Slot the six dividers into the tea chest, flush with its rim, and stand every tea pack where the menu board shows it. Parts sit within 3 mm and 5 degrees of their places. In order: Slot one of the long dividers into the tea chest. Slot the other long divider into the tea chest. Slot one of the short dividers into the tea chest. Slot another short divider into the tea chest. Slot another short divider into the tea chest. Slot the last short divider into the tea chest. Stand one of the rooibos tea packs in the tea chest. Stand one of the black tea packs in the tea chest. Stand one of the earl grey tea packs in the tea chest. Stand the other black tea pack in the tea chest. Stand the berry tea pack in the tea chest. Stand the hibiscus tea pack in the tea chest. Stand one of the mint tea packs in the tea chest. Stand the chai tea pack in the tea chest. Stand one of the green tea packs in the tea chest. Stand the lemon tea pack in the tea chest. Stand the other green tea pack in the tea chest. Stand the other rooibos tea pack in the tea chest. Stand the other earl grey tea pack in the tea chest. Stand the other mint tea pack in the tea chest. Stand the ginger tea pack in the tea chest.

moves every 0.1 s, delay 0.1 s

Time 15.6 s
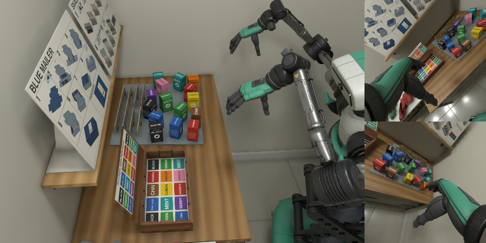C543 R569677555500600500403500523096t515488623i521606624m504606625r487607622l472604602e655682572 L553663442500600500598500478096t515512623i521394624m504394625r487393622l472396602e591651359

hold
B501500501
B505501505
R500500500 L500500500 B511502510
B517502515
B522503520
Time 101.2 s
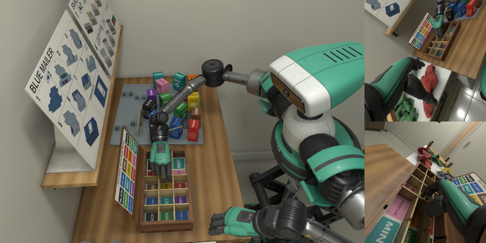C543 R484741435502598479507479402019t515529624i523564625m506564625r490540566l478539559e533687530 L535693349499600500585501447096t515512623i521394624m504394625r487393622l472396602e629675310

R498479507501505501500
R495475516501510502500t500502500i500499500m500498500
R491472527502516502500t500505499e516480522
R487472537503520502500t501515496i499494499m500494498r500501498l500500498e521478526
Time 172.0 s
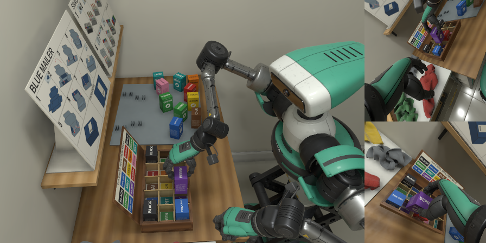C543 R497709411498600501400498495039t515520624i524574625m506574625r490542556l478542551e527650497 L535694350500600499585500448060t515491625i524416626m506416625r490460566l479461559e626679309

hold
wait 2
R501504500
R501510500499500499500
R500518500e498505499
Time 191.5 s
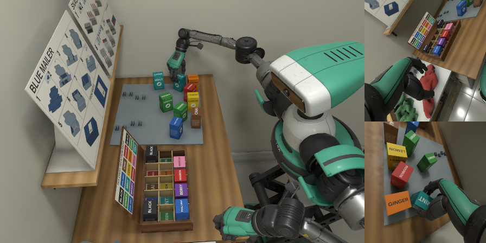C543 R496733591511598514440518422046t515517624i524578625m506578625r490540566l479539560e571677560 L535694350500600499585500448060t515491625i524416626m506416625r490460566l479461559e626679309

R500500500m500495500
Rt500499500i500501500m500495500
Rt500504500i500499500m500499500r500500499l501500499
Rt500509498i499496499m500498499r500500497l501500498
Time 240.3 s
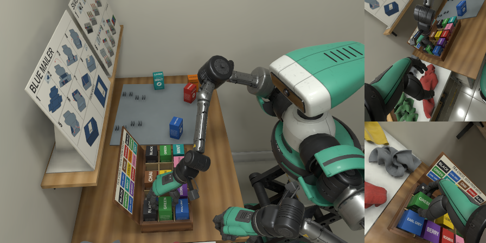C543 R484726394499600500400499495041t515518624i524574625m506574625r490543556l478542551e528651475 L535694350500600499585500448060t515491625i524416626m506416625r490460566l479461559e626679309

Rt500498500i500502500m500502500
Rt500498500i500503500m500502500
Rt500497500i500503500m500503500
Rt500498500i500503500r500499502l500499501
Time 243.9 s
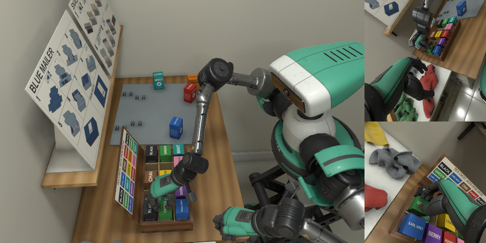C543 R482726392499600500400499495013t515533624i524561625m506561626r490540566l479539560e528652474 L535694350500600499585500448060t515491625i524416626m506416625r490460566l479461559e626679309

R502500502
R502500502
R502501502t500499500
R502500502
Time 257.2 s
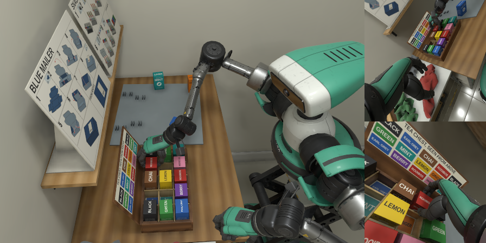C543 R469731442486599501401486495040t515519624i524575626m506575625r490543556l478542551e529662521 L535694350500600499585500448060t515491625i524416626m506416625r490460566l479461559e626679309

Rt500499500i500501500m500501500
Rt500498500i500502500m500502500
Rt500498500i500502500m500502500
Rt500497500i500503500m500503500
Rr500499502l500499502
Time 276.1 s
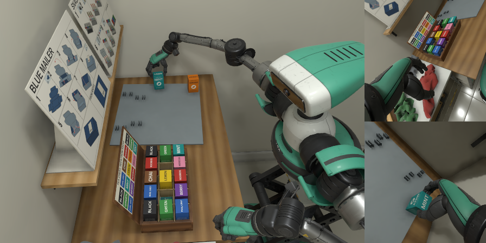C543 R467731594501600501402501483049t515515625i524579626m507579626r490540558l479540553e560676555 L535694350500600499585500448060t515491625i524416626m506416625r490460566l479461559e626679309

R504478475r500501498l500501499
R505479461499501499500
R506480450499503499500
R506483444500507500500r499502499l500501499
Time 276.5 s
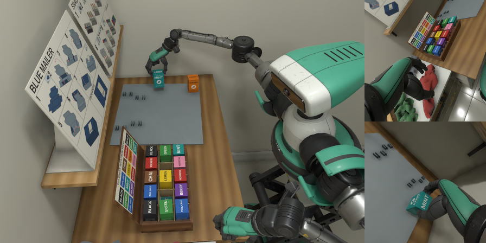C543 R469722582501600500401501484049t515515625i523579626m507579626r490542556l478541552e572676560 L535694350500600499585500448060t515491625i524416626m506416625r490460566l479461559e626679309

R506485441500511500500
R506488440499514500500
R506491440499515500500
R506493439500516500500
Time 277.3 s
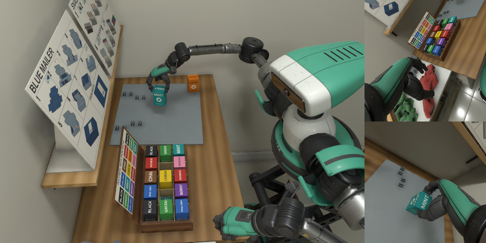C543 R473713531499600501404499527049t515515625i523579626m507579626r490543556l478542551e573676560 L535694350500600499585500448060t515491625i524416626m506416625r490460566l479461559e626679309

R505493440499520500500
R504492440500520500500
R504491440500521500500e457459468
R503490441499521500500e457455461
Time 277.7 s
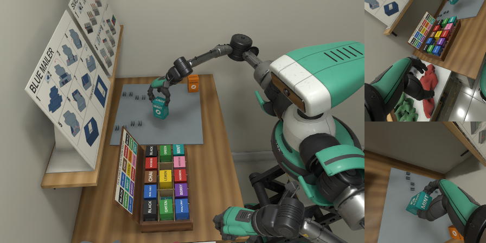C543 R475710505499600501416499553049t515515625i523579626m507579626r490543556l478542551e555666551 L535694350500600499585500448060t515491625i524416626m506416625r490460566l479461559e626679309

R503488443500521500500e458465455
R504491441500521499500e458476449
R504491441500521500500e462480444
R504491440499520500500e470476438
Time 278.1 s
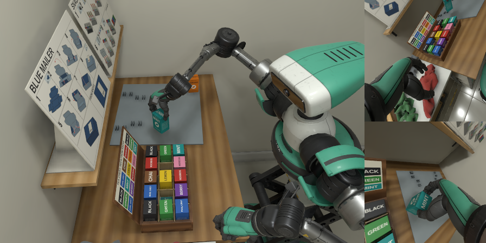C543 R477706481498600502436498577049t515515625i523579626m507579626r490543556l478542551e538653529 L535694350500600499585500448060t515491625i524416626m506416625r490460566l479461559e626679309

R505491439499519500500e480470433
R505491440500519500500e488470428
R505493440500518500500e494478428
R505495440500517500500e497490430
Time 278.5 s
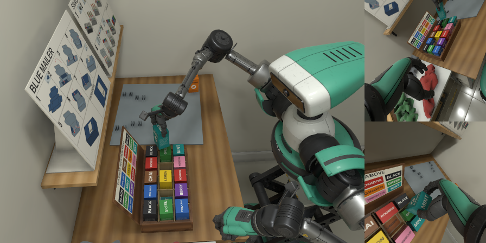C543 R478702455498600502461498592049t515515625i523579626m507579626r490543556l478542551e531642499 L535694350500600499585500448060t515491625i524416626m506416625r490460566l479461559e626679309

R505498441500516500500e497504432
R505501441500515500500e497518437
R506503441499513500500e499526437
R507507447499512500500e507524439
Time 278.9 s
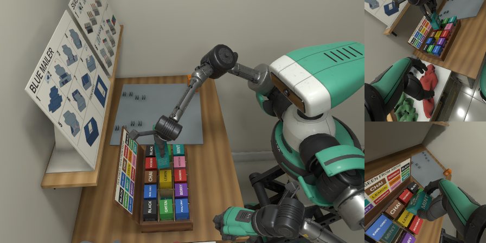C543 R480702429499600503484497599049t515515625i523579626m507579626r490543556l478542551e530648471 L535694350500600499585500448060t515491625i524416626m506416625r490460566l479461559e626679309

R506510455500509501500e515520443
R504510468500505501500e515516457
R502509480
R501506491
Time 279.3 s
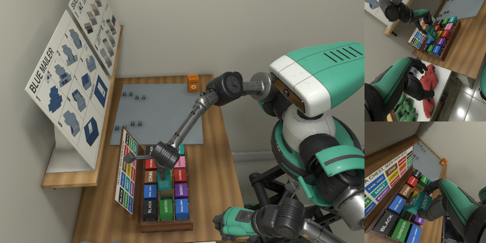C543 R483706412499600503496497600049t515515625i523579626m507579626r490543556l478542551e536656452 L535694350500600499585500448060t515491625i524416626m506416625r490460566l479461559e626679309

hold
hold
hold
R500504501499499501500
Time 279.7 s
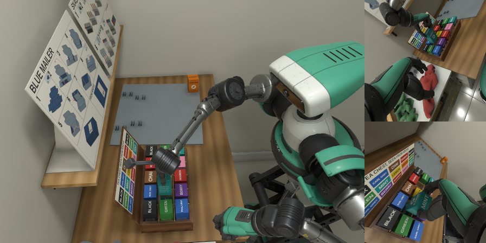C543 R483707411498600502495498600049t515515625i523579626m507579626r490543556l478542551e536656451 L535694350500600499585500448060t515491625i524416626m506416625r490460566l479461559e626679309

R501511501
R501518501e493506507
R501523500500499500500e492514506
R500519500e494512505
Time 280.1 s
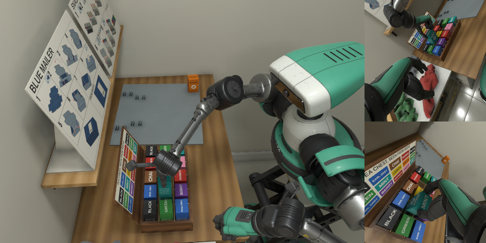C543 R483713411498600502494498600049t515515625i523579626m507579626r490543556l478542551e533659454 L535694350500600499585500448060t515491625i524416626m506416625r490460566l479461559e626679309

R500512500e496509502
R500508500e497508502
R500504501e497505503
R501504501e497505503
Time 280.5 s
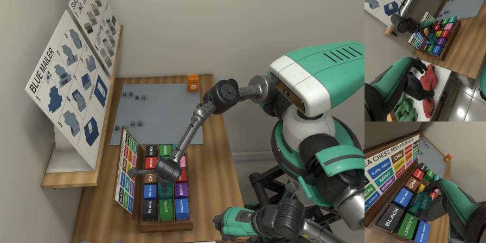C543 R483718411498600502493498600049t515515625i523579626m507579626r490543556l478542551e532662455 L535694350500600499585500448060t515491625i524416626m506416625r490460566l479461559e626679309

R500505500e498506501
R500506500e498506501
R500507500e498507503
R500509501e497508503
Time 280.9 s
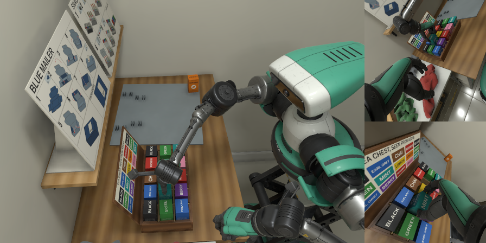C543 R483720411498600502494498600049t515515625i523579626m507579626r490543556l478542551e531664455 L535694350500600499585500448060t515491625i524416626m506416625r490460566l479461559e626679309

R500512501e497510503
R500511501e497509503
R500508501t500508499i500497500m499495499
Rt500503500i500499500m500498500
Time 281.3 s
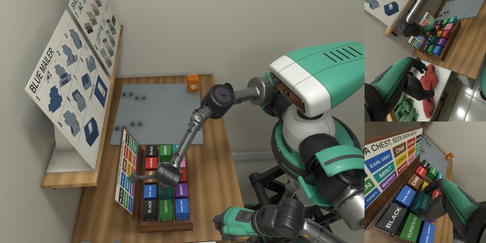C543 R483725411498600502493498600049t515515625i523579626m507579626r490543556l478542551e529668456 L535694350500600499585500448060t515491625i524416626m506416625r490460566l479461559e626679309

R500501500t500499500i500501500m500501500
Rt500499500i500501500
Rt500498500i500502500m500502500
Rt500498500i500503500m500502500
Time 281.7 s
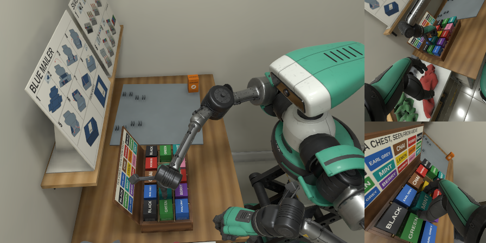C543 R483726411498600502494498600052t515513625i523581626m507580626r490543556l478542551e529668456 L535694350500600499585500448060t515491625i524416626m506416625r490460566l479461559e626679309

Rt500496500i500504500m500504500
Rt500497500i500502500r500499502l500499501
Rr501496503l501497503
Rr500499505l500499504
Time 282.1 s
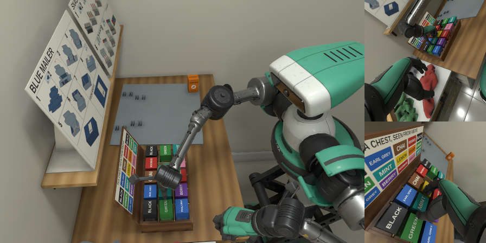C543 R483726411498600502494498600059t515510625i524584626m507584626r490542557l478541551e529668456 L535694350500600499585500448060t515491625i524416626m506416625r490460566l479461559e626679309

Rr500499504l500499503
Rr500501505l500501504
Rl501499504
Rr500500503l501499504
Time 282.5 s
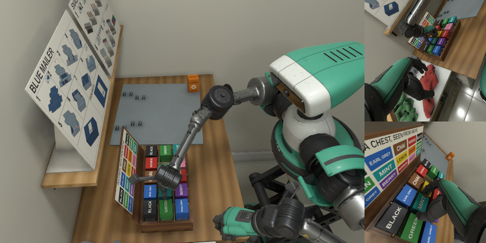C543 R483726411498600502494498600060t515509625i524584626m507584626r490541563l478540556e529668456 L535694350500600499585500448060t515491625i524416626m506416625r490460566l479461559e626679309

Rr500500502
R500499501500498500500t500502500i500498500m500497500r500499502
R496497503500486500500t500508500i500493500m500491500e493499516
R493495505499475499500t500511500i500489500m500487500e488499527
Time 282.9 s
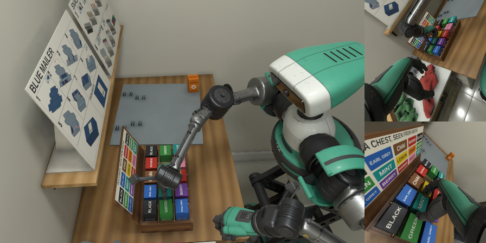C543 R483726411498600502490498599058t515510625i523583626m507583626r490540566l479539559e528668459 L535694350500600499585500448060t515491625i524416626m506416625r490460566l479461559e626679309

R494496504499480499500t500511500i500488500m500487500e491501521
Rt500510500i500487500m500487500
Rt500510500i500487500m500493500
Rt500511499i500493499m500493499
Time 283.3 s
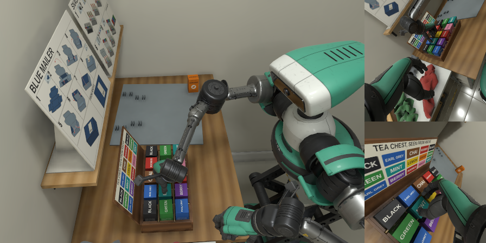C543 R481724413499600500468499595028t515523625i524567626m507566626r490540566l479539560e526668464 L535694350500600499585500448060t515491625i524416626m506416625r490460566l479461559e626679309

Rt500502499
Rt500505499i500496499m500494499r500500499l500501499
Rt500502500i500499500m500499500r499500500l500501500
Rt500502500m500499500
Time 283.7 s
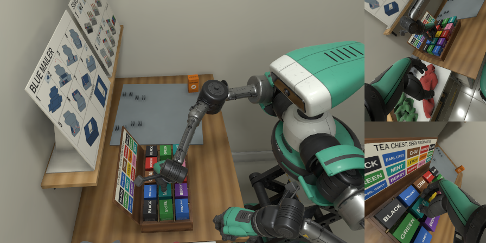C543 R481725412499600501468499595014t515531624i524560625m507560625r490540565l479539559e526668464 L535694350500600499585500448060t515491625i524416626m506416625r490460566l479461559e626679309

Rm500501500r500500501l500500501
R500501500t500501500m499500500
R500502500t500505499i500497500m499498499r500500498l501500499e499505501
R500503500t499500500i500501500m500501500r500500499l501500500e498509500
R500505500t500503499i500498499m500499499l500500499
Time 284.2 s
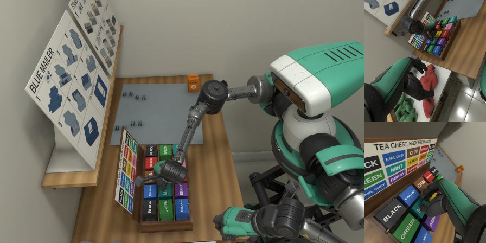C543 R481725412498600501468499595010t515534624i524560625m506559625r490540565l479540559e526670464 L535694350500600499585500448060t515491625i524416626m506416625r490460566l479461559e626679309

R500505500t500498501i500501500m500502501r500500501l500500501
R500503500
R500499500i500502501
Rt500503500i500499500m500498500r500500499l500500499
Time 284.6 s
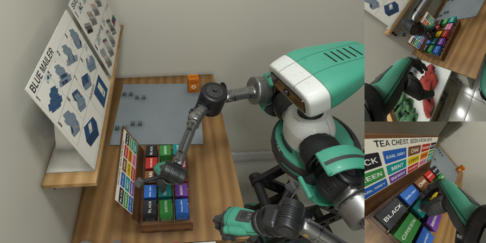C543 R481726412498600501468499595011t515534624i524560625m506560625r490540566l479539560e525671464 L535694350500600499585500448060t515491625i524416626m506416625r490460566l479461559e626679309

R500500500t501508498i499496499m500496498r500500497l500500497
Rt501509497i499495499m500496498l501500497
Rr500500497
Rr500500497l501501498
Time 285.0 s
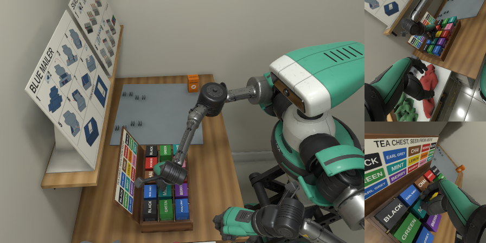C543 R481726412498600501468499595001t516541622i523557624m506557624r490540563l479540557e525671464 L535694350500600499585500448060t515491625i524416626m506416625r490460566l479461559e626679309

R501500500t499491503i501504501m500504502r500500502l500500502
R502500499i501505501r500500502l500499503
R503500499
R503501499t499496501i501503501r500500502
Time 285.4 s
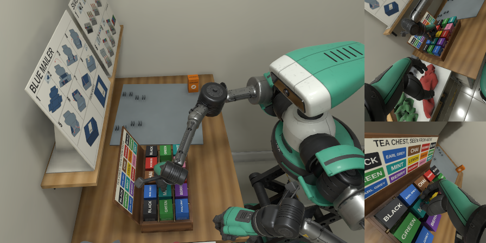C543 R481726412498600501468499595010t516535624i524560625m506560625r490540564l479539559e525671464 L535694350500600499585500448060t515491625i524416626m506416625r490460566l479461559e626679309

R503501498t499496500i500501500
R503501498m501501500
R504500498
R504500498
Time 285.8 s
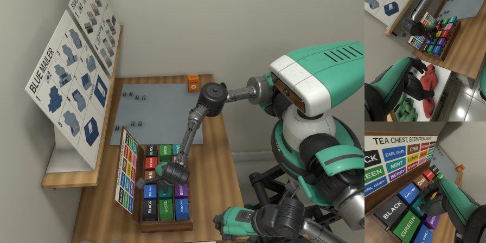C543 R483726411498600501468499595014t515532624i524561625m507561625r490540566l479539559e525671464 L535694350500600499585500448060t515491625i524416626m506416625r490460566l479461559e626679309

R503501498t500499501i500499500
hold
R501501499
hold
hold
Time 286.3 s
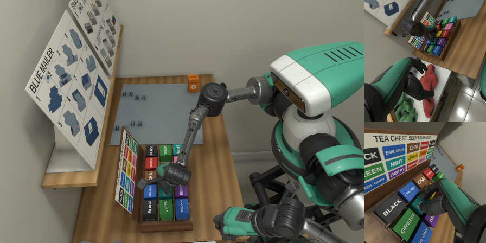C543 R483726411498600500468499595013t515533625i524560625m507561625r490540566l479539559e526671464 L535694350500600499585500448060t515491625i524416626m506416625r490460566l479461559e626679309

R500493500
R501487502t499498500
R502484509t499500500e498488511
R503484519t500499499i500503500m499502500e496482521
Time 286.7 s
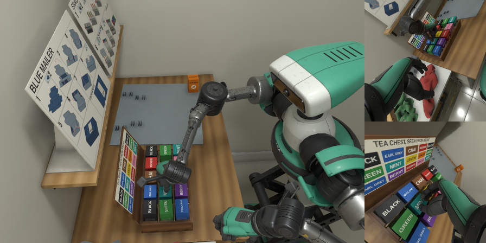C543 R484722412498600501468499595014t515531625i524560625m507561625r490540566l479539559e525669466 L535694350500600500585500448060t515491625i524416626m506416625r490460566l479461559e626679309

R504484533t500493500i500509500m499508500e496472534
R506486544500500500500t500488500i500514500m500513500e499464545
R508490553t500484500i500516500m500516500e503463550 Le500501500
R508494557t500483500i500517500m500517500e507468552
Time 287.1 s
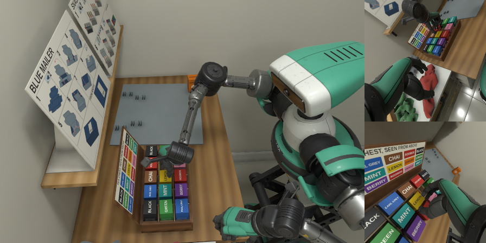C543 R486717429498600500468499595039t514520625i524574625m506574625r490540566l479539559e525655483 L535694350500600500585500448060t515491625i524416626m506416625r490460566l479461559e626679309

R507496559t501486500i500513500m500513500e514465548
R507498560e517471547
R507499559e516485551
R507502559501498499500t500499500e515497553
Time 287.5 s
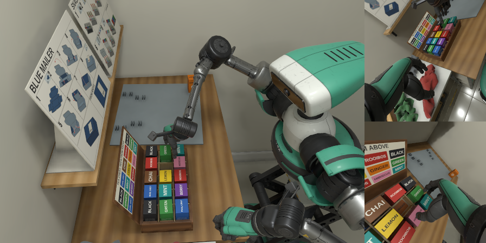C543 R489716455498600500468499595065t515507625i524587625m506587625r490540566l479539559e531644505 L535694350500600500585500448060t515491625i524416626m506416625r490460566l479461559e626679309

R506503559501493499500e520501557
R507503558501488499500e525508561
R508503558501484500500
R507502558500482500500
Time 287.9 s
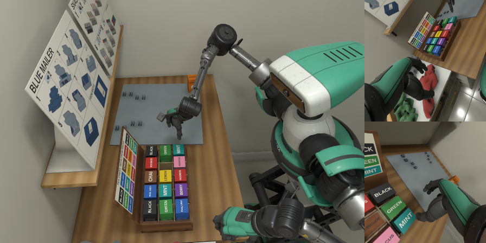C543 R492717480499600500453499588065t515507625i524587625m506587625r490540566l479539559e542647531 L535694350500600500585500448060t515491625i524416626m506416625r490460566l479461559e626679309

R508503558500481500500e546535563
R510504557501479500500e553554561
R510503557501478500500e561566553
R510503559501478500500
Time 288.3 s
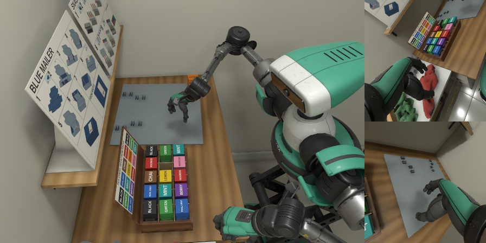C543 R496719504500600500428500569065t515507625i524587625m506587625r490540566l479539559e565668556 L535694350500600500585500448060t515491625i524416626m506416625r490460566l479461559e626679309

R511503560501477500500
R512503558501477500500
R513503558500477500500
R512502558500477500500e555543491
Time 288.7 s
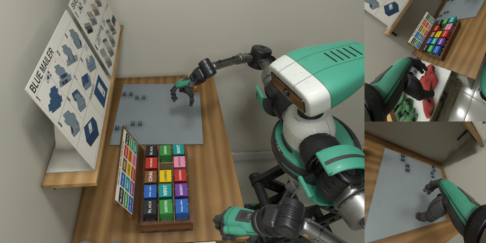C543 R501720529500600500409500541065t515507625i524587625m506587625r490540566l479539559e595693562 L535694350500600500585500448060t515491625i524416626m506416625r490460566l479461559e626679309

R512502559501477500500e542533488
R512502558501478500500e529523489
R512502558501479500500e519516491
R511502557501481500500e510509495
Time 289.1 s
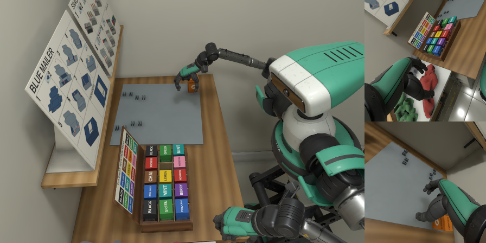C543 R507721554501600500401501510065t515507625i524587625m506587625r490540566l479539559e609704557 L535694350500600500585500448060t515491625i524416626m506416625r490460566l479461559e626679309

R511502557501483500500e504503498
R511503557500485500500e497500501
R510503552500490500500e495497502
R509505544501495500500e495497502
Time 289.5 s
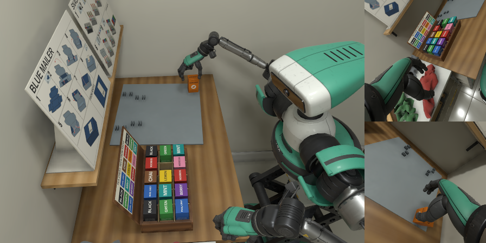C543 R511722578501600499401501489065t515507625i524587625m506587625r490540566l479539559e608704557 L535694350500600499585500448060t515491625i524416626m506416625r490460566l479461559e626679309

R506506531
R504507519
R501504509
R500501502
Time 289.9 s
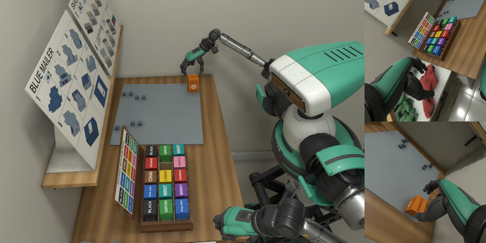C543 R513725587501600500401501488065t515507625i524587625m506587625r490540566l479539559e607704558 L535694350500600499585500448060t515491625i524416626m506416625r490460566l479461559e626679309

hold
hold
R501505500
R501510501
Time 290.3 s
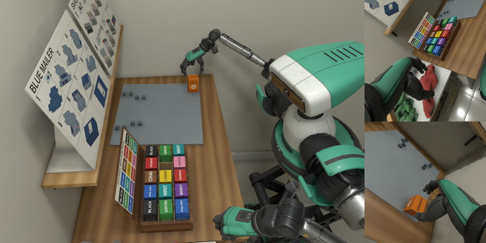C543 R513726587501600500401501488065t515507625i524587625m506587625r490540566l479539559e607704558 L535694350500600499585500448060t515491625i524416626m506416625r490460566l479461559e626679309

R500514501
R500516500t500502500i500497500m500497500
R500513500i500498500m500499500
R500508500t500507500i500496500m500497500r500501498l500501499
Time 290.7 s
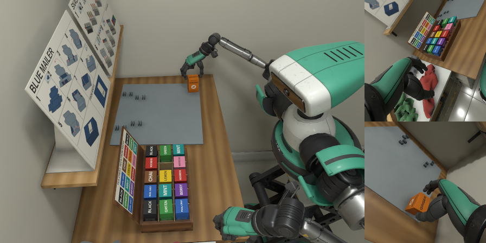C543 R513732587501600500401501488062t515508625i524585625m506585625r490540566l479539559e609705557 L535694350500600499585500448060t515491625i524416626m506416625r490460566l479461559e626679309

R500503500t500502500i500498500r500501500l500500501
Rt500503500i500497500m500497500l501500500
Rt500499500i501500500m500499500r500500501l500500501
Rt500504500i500495500m500495500
Ri500495500m500495500
